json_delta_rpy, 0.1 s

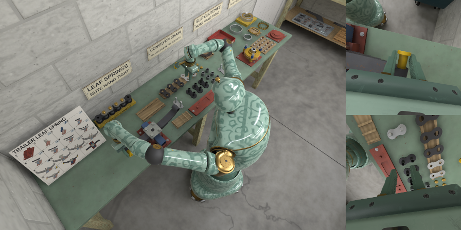R 381 -325 245, 1 0 -100, 79 -62 0, 31. L 582 253 145, -36 20 -91, 50 87 0, 28. Base. Camera 225 606 1268, 14 -51 -85, -96 -27 0

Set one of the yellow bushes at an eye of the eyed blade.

{"left": {"position": {"x": -1.4, "y": 1.0, "z": 0.4}, "rotation": {"roll": 0.0, "pitch": 0.1, "yaw": -0.1}, "grip": 0.39}, "base": {"forward": 0.2, "left": -0.1, "turn_left": -0.1}}
